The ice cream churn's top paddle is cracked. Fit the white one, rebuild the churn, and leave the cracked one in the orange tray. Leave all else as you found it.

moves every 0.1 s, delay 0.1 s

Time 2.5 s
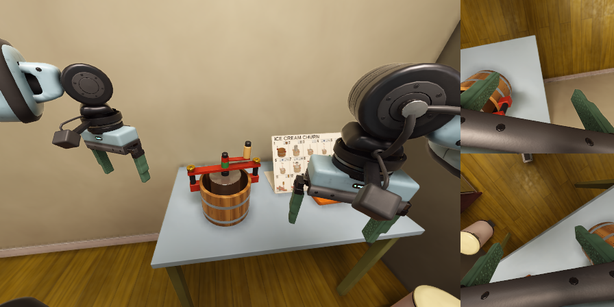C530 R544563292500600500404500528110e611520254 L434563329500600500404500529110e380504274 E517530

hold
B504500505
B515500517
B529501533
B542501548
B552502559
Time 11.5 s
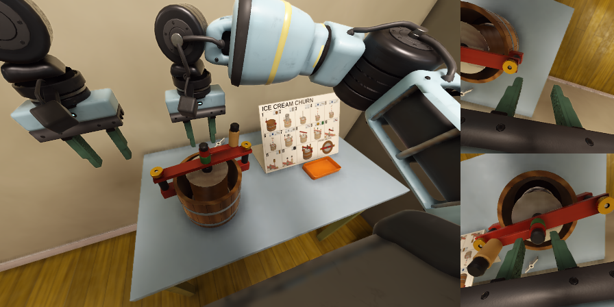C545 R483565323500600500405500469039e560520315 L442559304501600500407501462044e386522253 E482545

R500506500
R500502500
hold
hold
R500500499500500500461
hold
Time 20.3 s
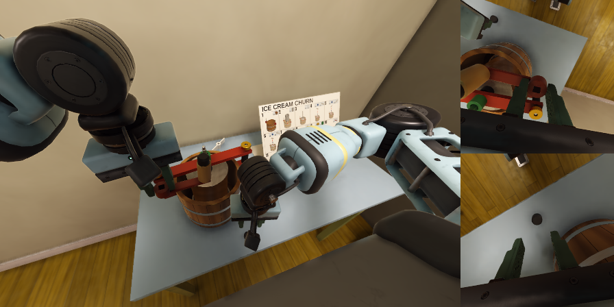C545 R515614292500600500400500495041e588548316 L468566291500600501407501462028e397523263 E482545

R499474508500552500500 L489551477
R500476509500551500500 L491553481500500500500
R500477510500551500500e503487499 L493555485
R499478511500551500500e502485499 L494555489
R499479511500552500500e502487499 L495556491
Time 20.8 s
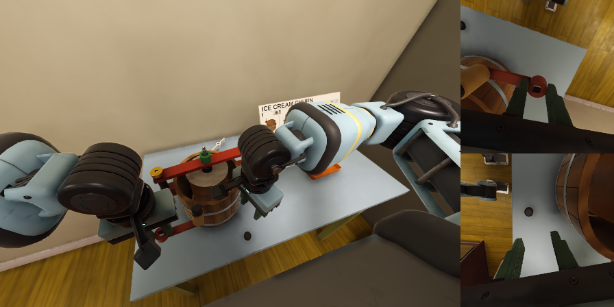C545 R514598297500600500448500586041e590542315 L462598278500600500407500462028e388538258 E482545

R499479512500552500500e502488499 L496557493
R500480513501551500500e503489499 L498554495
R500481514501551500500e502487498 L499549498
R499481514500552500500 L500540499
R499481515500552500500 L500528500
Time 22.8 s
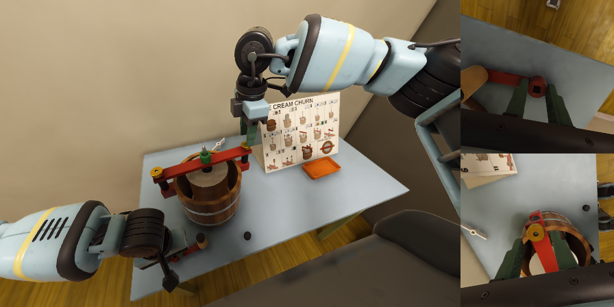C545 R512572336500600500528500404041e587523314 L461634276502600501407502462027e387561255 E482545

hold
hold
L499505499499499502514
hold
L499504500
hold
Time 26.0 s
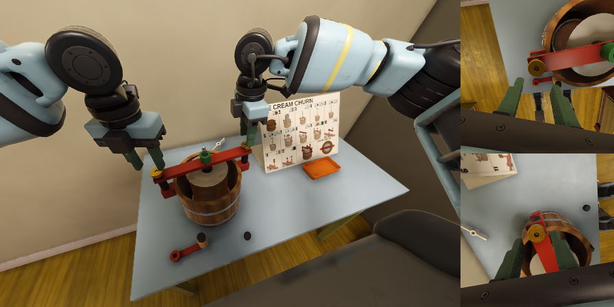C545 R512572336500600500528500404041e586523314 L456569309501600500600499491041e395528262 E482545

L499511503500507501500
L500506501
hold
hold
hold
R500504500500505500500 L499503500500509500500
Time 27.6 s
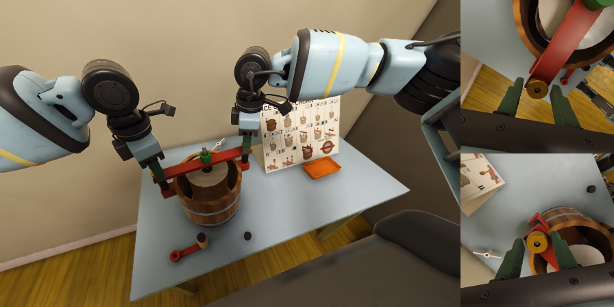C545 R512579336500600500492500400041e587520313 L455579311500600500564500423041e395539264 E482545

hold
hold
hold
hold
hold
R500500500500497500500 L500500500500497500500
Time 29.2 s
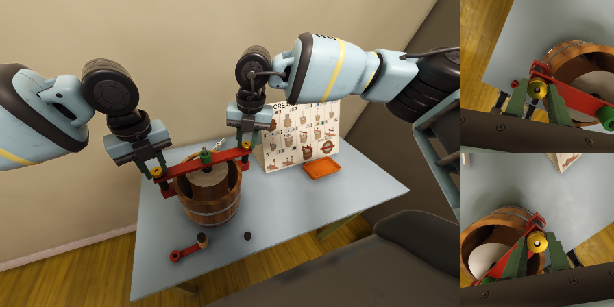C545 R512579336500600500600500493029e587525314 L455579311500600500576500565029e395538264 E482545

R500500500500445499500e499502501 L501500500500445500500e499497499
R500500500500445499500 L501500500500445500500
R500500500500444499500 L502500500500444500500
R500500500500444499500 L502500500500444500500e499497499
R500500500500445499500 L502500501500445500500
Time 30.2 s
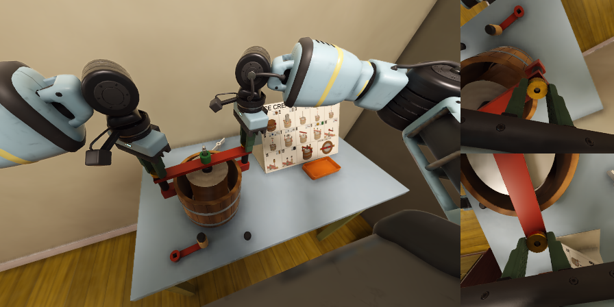C545 R512579337499600500457500590029e587531315 L455580311500600500406500534029e395535264 E482545

R500500500500444499500 L501500501501445500500e499496499
R500500500500444499500e498503501 L501500501500444500500
R500500500500445499500 L501500501500444500500
R500500500500445499500 L501500501500445500500
R500500500500445499500e499501500 L501500501500445500500e499496499
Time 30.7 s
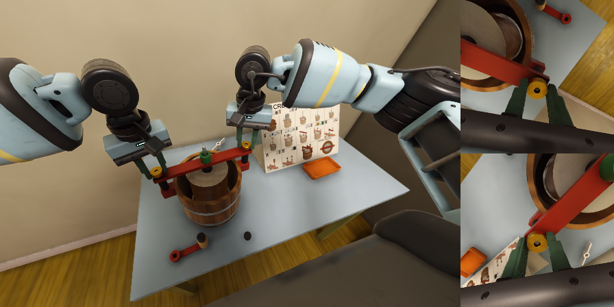C545 R512579337500600500400500507029e587533316 L455579311500600500424500435029e394533263 E482545

R500500500500445499500 L501500501500445500500
R500500500500445499500 L501500501500445500500
R500500500500446499500 L500500501500446500500e499493498
R500500500500451499500 L500500501500452500500
R500500500500460499500e499498500 L500500501500460500500e501489498
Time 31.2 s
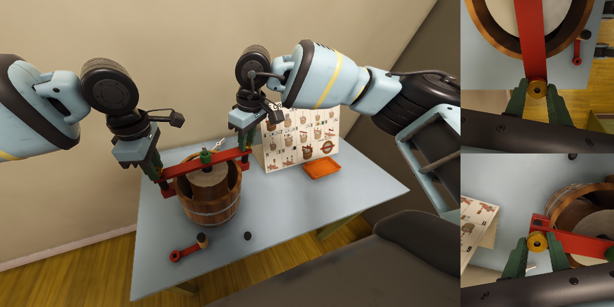C545 R512578336499600500442500419029e587534316 L455579311500600500516500401029e395530263 E482545

R500500500500476499500 L500500500500476500500
hold
L500500500500499500500
hold
R500500500500500499512 L500500500500500500513
hold
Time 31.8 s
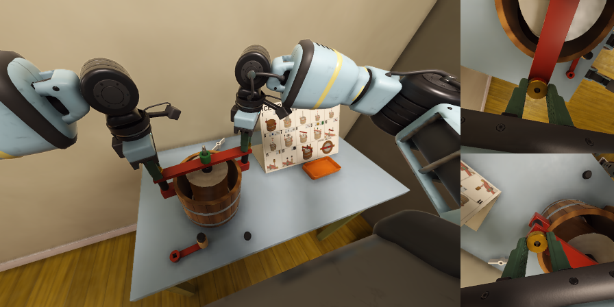C545 R512579336499600500468500405029e587534316 L455579311500600500544500410029e395527262 E482545

hold
hold
R501500500500503500500 L501500500500503500500
R501500500500517500500 L501500500500517500500
R500500500500533500500 L500500500500533500500
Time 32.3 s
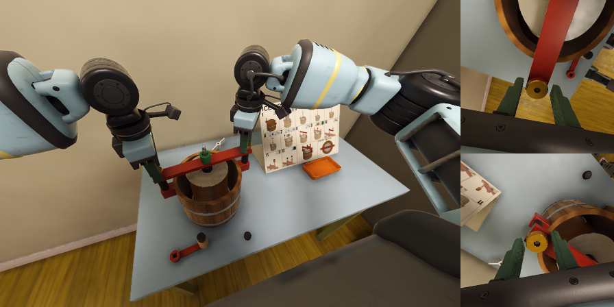C545 R512579336500600500467500406041e587534316 L455579311500600500542500409042e395527262 E482545

R500500500501545500500 L500500500500545500500e499503500
R500500500501552500500 L499500500500552500500
R500500500500555500500 L500500500500554500500
R500501500500555501500e500496499 L500501500500554500500e500505502
R500501500500555500500 L500500501500555500500
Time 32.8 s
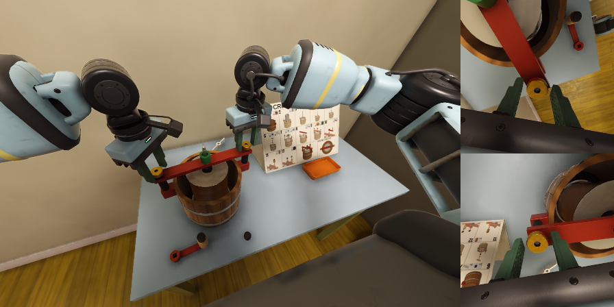C545 R512579336500600500408500462041e587534316 L455579311500600500461500408042e394530263 E482545

R500500500500555500500 L500500500500556500500
R500500500501555500500 L500500500500556500500e499504500
R500500500501555500500e501495499 L500500500501555500500
R500499500500555501500 L500500500501554500500
R500499500500555501500 L500500500500555501500
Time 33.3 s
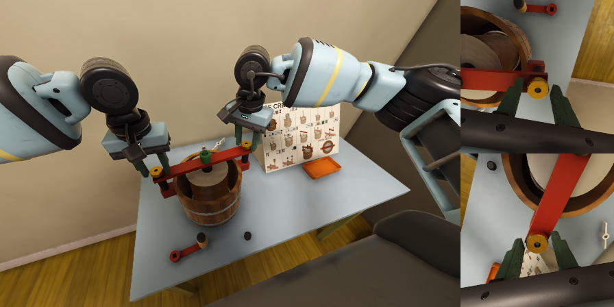C545 R512579336500600500420500560041e587531315 L455579311501600500401501487042e394532263 E482545

R500502500500555500500e500496500 L500501500500555501500e502503502
R500500500500556500500 L500500500500556500500
R499499500501555500500 L499500500500555500500
R500500500500555500500 L500500500500555500500e501501501
R500500500500555500500e499493499 L501500500500556500500
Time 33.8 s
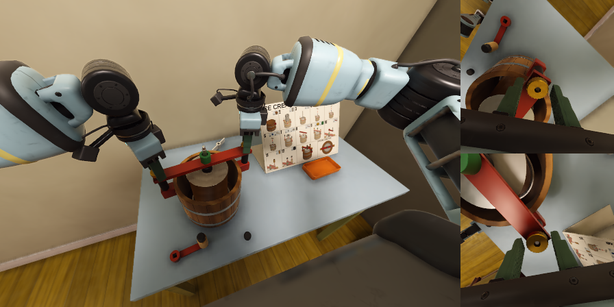C545 R512579337500600500512500599041e587530315 L455579311501600500439500579042e394535264 E482545

R501500500500555500500 L500500500500555500500
R500500500501555500500 L500500500500555500500
R500501500500555500500 L500500500501555500500
R500500500500555500500e501494499 L500500500501555500500e499503500
R500500500500556500500 L500500500500555501500
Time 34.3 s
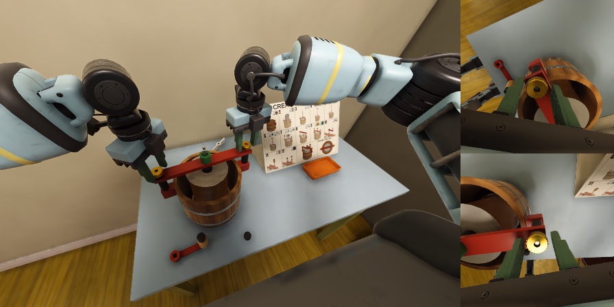C545 R512579337500600500592500540041e587527315 L455579311501600500538500592042e395537264 E482545

R499499500501555500500 L500500500500555501500
R500500500501555500500 L500500500500555500500e500501500
R500500500500555500500 L499500500500555500500
R500500500500555500500e500492498 L500500500500555500500
R500500500500555500500 L500501500500555500500
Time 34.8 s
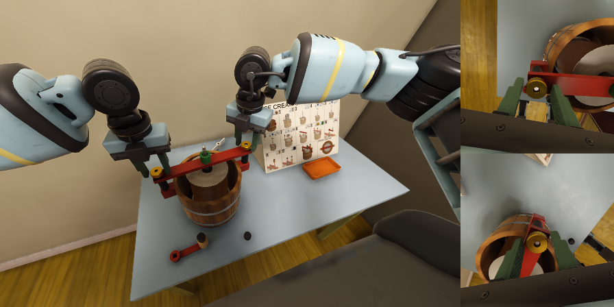C545 R512579337500600500580500440041e587524314 L455579311500600500599500513042e395538264 E482545

R500500500500554500500 L500500500500554500500e500501500
R500500500500549500500 L500500500500549500500
R500500500500540500500 L500500500500540500500
R500500500500524500500 L500501500500524500500
hold
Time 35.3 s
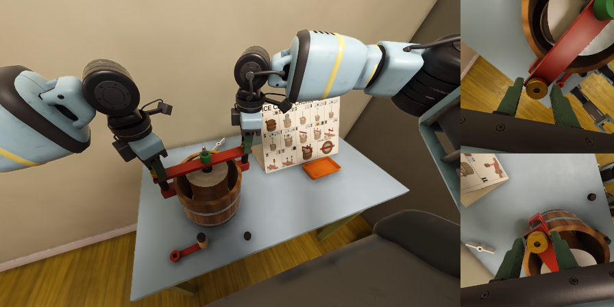C545 R512579337500600500499500400041e586521313 L455579311500600500570500428042e395539264 E482545

hold
hold
R500500500500500500492 L500500500500500500492
hold
R500500500500500500492 L500500500500500500492
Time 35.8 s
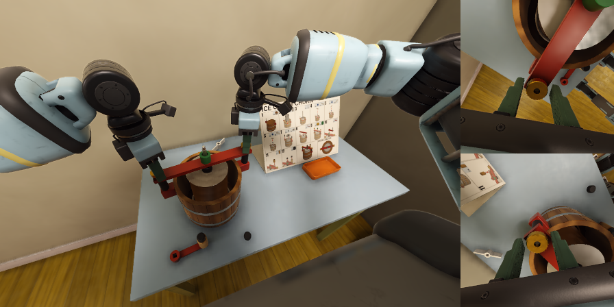C545 R512579337500600500492500400037e586521313 L455580311500600500564500423034e395539264 E482545

R500500500500500500492
R500500500500500500492 L500500500500500500492
hold
R500500500500500500492 L500500500500500500492
hold
R500500500500491500500 L500500500500491500500
R500500500500474500500 L500500500500475500500e499496499
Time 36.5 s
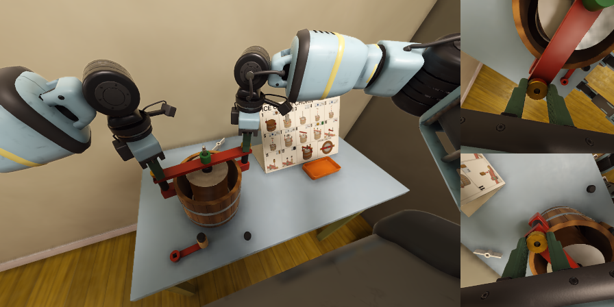C545 R512579337500600500492500400029e586521313 L455580311500600500564500423029e395539264 E482545

R500500500500460500500 L500499500500460500500
R500500500500451500500e500504501 L500499500500451500500
R500500500500447500500 L500499500500447500500
R500500500500445500500 L501499499500445499500e499496499
R500500500500445500500 L501499499500445499500
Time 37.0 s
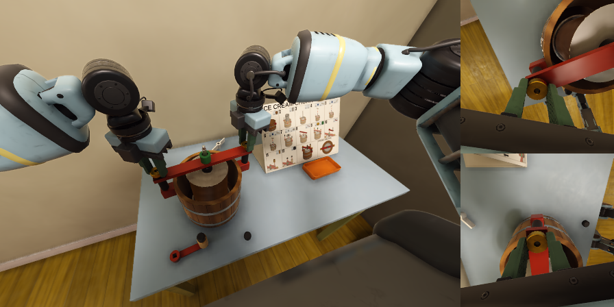C545 R512579336500600500554500416029e587523314 L455579311500600500597500477029e395538264 E482545

R500500500499445500500 L501499499500445500500
R500500500499445500500e499503501 L501499500500445500500
R500500500500445499500 L501499500500444499500
R500500500500444499500 L502499500500444499500e498495498
R500500500500444499500 L502499500500445500500
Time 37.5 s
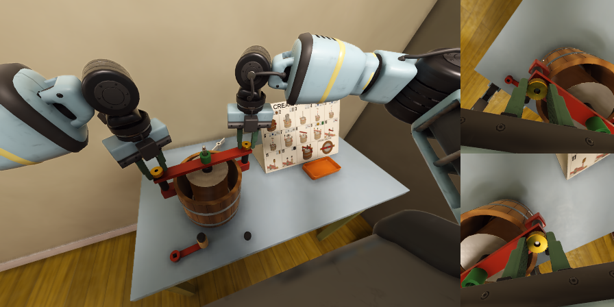C545 R512579336500600500599500514029e587526314 L455579311500600500560500580029e395537264 E482545

R500500500500445499500 L502499500500445500500
R500500500500445499500e497501501 L502499500501445500500
R500500500500445499500 L502499500501445500500
R500500500500445499500 L502499501500445500500e501494500
R500500500500444499500 L502499501501445500500
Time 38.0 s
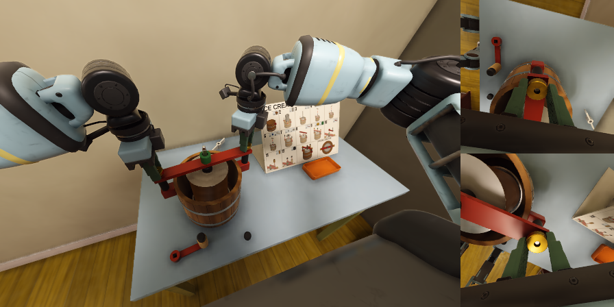C545 R512579337499600500538500593029e588529315 L455580311500600500462500592029e395535264 E482545

R500500500500444499500 L502499501501445500500
R500500500500445499500 L502499501501445500500
R500500500500445499500e499501501 L501499501501445500500e500494499
R500500500500444499500 L501499501501445500500
R500500500500445499500 L501499502501445500500
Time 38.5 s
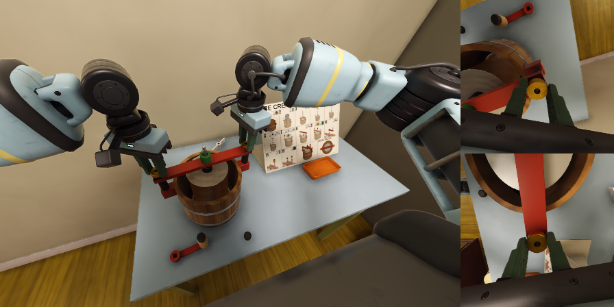C545 R512579336500600500439500579029e587531315 L455579311500600500401500513029e394533263 E482545

R500500500500445499500 L501499502501444500500e500494499
R500500500500445499500 L501499502500444500500
R500500500500444499500e500500500 L501499501500445500500
R500500500500445499500 L500499501500445500500
R500500500500445499500 L500499501500445500500e500492499
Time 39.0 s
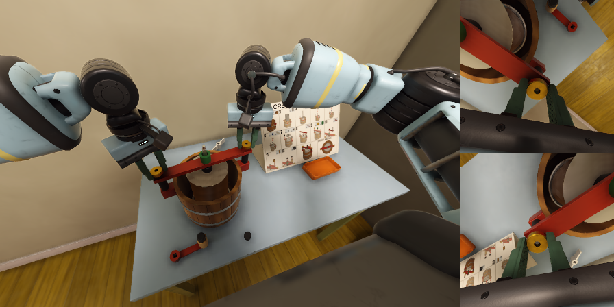C545 R512579337499600500401499486029e587533316 L455579311501600500439500421029e394531263 E482545

R500500500500445499500 L500499501500445500500
R500500500500448499500 L500499501500448500500
R500500500500454499500 L500499501500454500500
R500500500500468499500 L500499500500468500500
R500500500500485499500 L500499500500485500500
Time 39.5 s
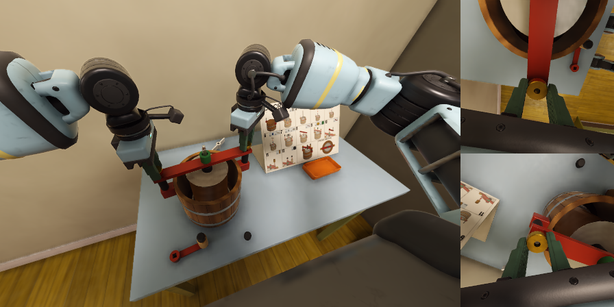C545 R512578336499600500456500410029e587535316 L455579311500600500532500405029e395528262 E482545

hold
hold
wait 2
Le500496499
hold
L500498500
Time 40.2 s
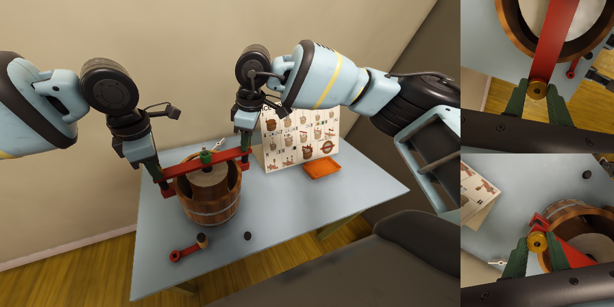C545 R512578336499600500468500405029e587535316 L455579311500600500544500410029e395527262 E482545

hold
hold
R500500500500500499513 L500498500500500500512
hold
hold
R501501500500500500500
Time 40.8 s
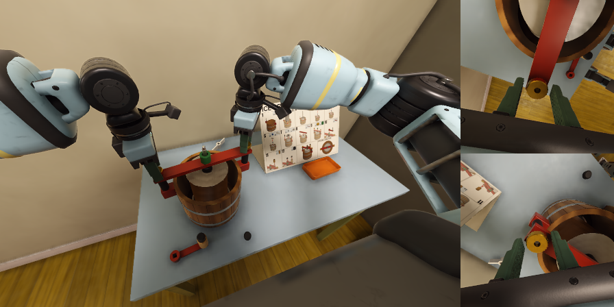C545 R512579336500600500468500405042e586535316 L455579311500600500544500410041e395527262 E482545

R501500500500509500500 L500501500500509500500
R500500500500525500500e502495499 L500501500500525500500
R499500500500540500500 L500500499500539500500
R500500500501549500500 L500500499500549500500e500503501
R500500500501553500500 L500500500500554500500
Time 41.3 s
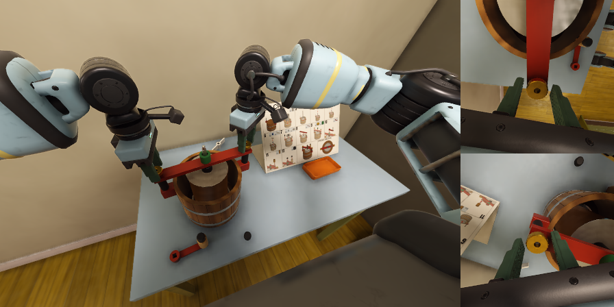C545 R512579336500600500445500416042e587533316 L455579311500600500520500402041e395528262 E482545

R500500500500555500500 L500500501500555500500
R500500500500555501500 L500501500500555500500e499504500
R500500500500555500500 L500501500500555500500
R500500500500555500500 L500500500501555500500
R500500500500555500500e501494499 L500500500501555500500
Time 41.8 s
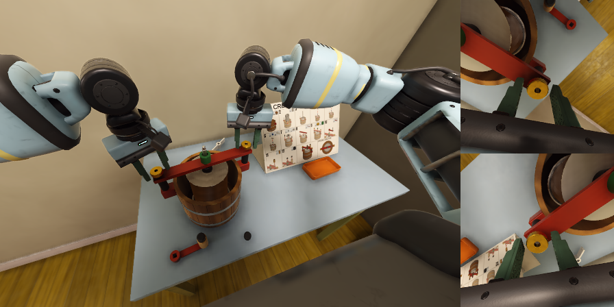C545 R512579337500600500401500513042e587533316 L455579311501600500420501440041e394531263 E482545

R500499500501556500500 L500500500500555501500
R500499500501556500500 L500500500500555501500e501501501
R500501500500555500500 L500500500500555500500
R500500500500555500500 L500500500500555500500
R500499500501555500500e501494499 L500500500500555500500e501502501
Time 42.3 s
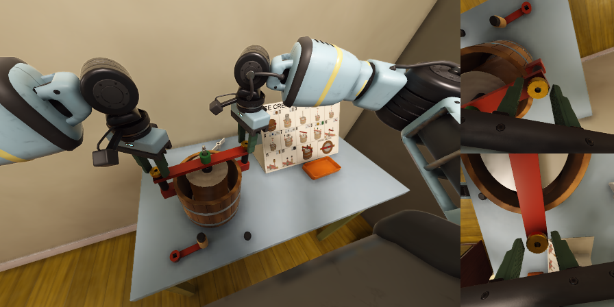C545 R512579336500600500462500592042e587531315 L455579311501600500408500538041e394533263 E482545

R500500500501555500500 L500500500500555500500
R500500500501555501500 L500500500501555500500
R500501500500555500500e500495499 L500501500500556500500
R500500500500555500500 L500500500500556501500
R500500500500555500500 L500500500500555501500e501501501
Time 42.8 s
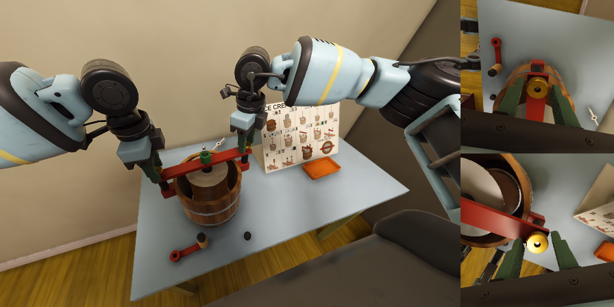C545 R512579337500600500552500586042e587528315 L455579311501600500476500597041e395536264 E482545

R500500500500555500500 L500500500500555500500
R500499500501555500500e499494499 L500499500500555500500
R500500500501555500500 L500500500501555500500e500500500
R500500500500556500500 L500500500500555500500
R500500500500555500500 L500500500500555500500
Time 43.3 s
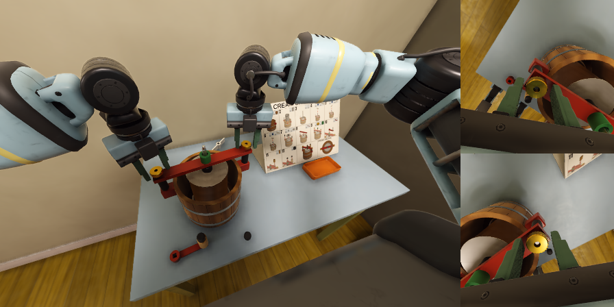C545 R512579336500600500599500488042e587525314 L455579311500600500579500561041e395537264 E482545

R500500500500555500500e501493498 L500501500500556500500
R500500500500555500500 L499500500500555500500
R500500500501555500500 L500500500500555500500e500500500
R500500500501552500500 L500500500500552500500
R500500500500545500500 L500500500500545500500
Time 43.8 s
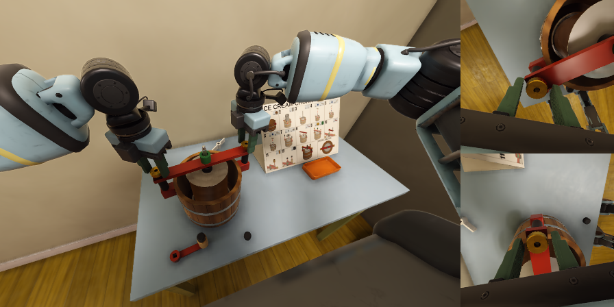C545 R512579336500600500539500408042e587522314 L455579311500600500592500462041e395538264 E482545

R500500500500532500500 L500500500500532500500
R500500500500515500500 L500500500500515500500
L500500500
hold
hold
